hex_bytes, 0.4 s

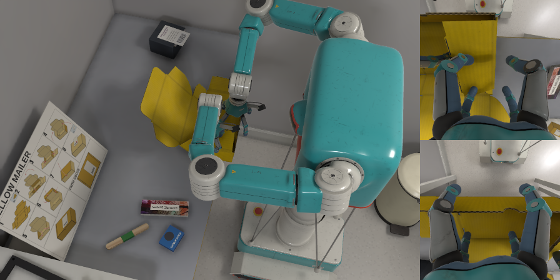R 114 1426 943, -2 100 0, -83 -2 -56, 119, tips 0 -67 123, 68 0 123, 0 65 124, -67 0 124. L 20 1378 824, 0 100 0, 56 0 -83, 75, tips 0 44 123, 44 0 123, 0 -45 123, -44 0 123. Base. Camera 2283, 1 86 51, 100 -2 0

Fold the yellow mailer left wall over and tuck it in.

6C08C761278885582A0968008008008008008008008008007F18007FA800800800800800800654800800800800800800800800800800800800800800800
